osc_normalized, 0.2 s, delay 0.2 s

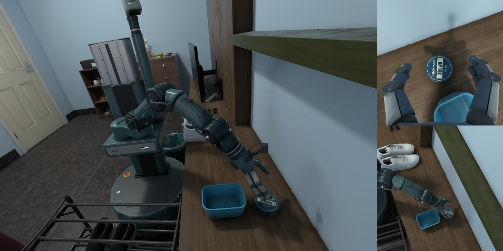R 450 586 103, 30 59 -75, 93 -36 9, 94, tips 0 -55 122, 10 53 124, -10 54 123. Camera 839 421 544, -88 -10 -47, -3 99 -15

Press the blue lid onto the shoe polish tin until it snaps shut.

[-0.004, -0.008, 0.054, 0.000, 0.000, 0.000, -0.77, 0.000, 0.000, 0.000, 0.000, 0.000, 0.000, 0.000, 0.000, 0.000]
